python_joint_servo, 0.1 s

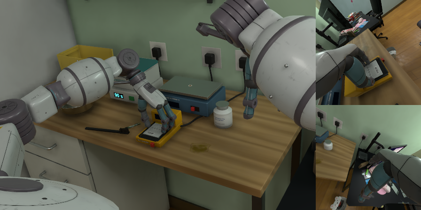R joints 146 21 -74 94 -105 101 -110, 745 67 324, 0 0 -100, 100 0 0, 119, tips 21 -14 152, 30 130 154, 6 130 155. L joints -44 113 83 66 128 -84 -76, 767 565 46, -1 1 -100, -28 96 1, 56, tips 21 -19 153, 30 -95 154, 6 -96 154. Torso joints 284. Camera 124 -380 734, 51 72 -47, 77 -62 -13
right.servo_j([2.553, 0.366, -1.292, 1.644, -1.834, 1.756, -1.926])
right.gripper.move(0.119)
right.move_thumb(0.021, -0.014, 0.152)
right.move_index(0.030, 0.130, 0.154)
right.move_middle(0.006, 0.130, 0.155)
left.servo_j([-0.770, 1.975, 1.441, 1.154, 2.237, -1.460, -1.322])
left.gripper.move(0.056)
left.move_thumb(0.021, -0.019, 0.153)
left.move_index(0.030, -0.095, 0.154)
left.move_middle(0.006, -0.096, 0.154)
torso.move(0.284)

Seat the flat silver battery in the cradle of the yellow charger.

left.servo_j([-0.767, 1.977, 1.441, 1.152, 2.237, -1.463, -1.320])
left.gripper.move(0.057)
left.move_index(0.030, -0.097, 0.155)
left.move_middle(0.006, -0.096, 0.155)
